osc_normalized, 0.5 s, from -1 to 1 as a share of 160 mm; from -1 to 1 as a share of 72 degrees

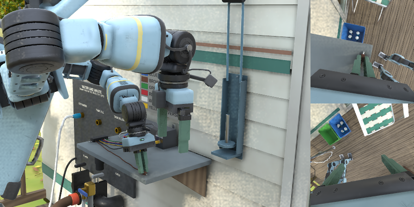R 350 -480 286, 0 0 -100, 0 -100 0, 110. L 448 -4 18, 8 -27 -96, -96 -27 -1, 10. Base. Camera -4 -1292 568, 35 91 -22, 93 -36 1

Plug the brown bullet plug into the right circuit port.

[0.000, 0.000, 0.000, 0.000, 0.000, 0.000, -1.00, 0.019, 0.044, 0.211, -0.001, 0.000, 0.053, 1.00, 0.000, 0.000, 0.000]
